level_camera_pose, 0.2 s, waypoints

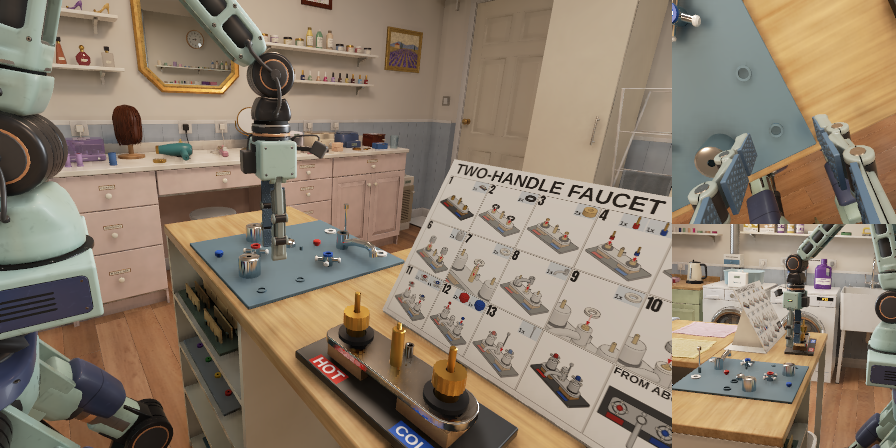R -104 250 649, 1 100 -1, 39 -1 -92, 58. Base. Camera 362, 1 31 95, 100 -3 0
R474563412501600499539499408058 B500500500

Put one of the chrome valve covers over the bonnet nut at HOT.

R466566423500600500553500415058
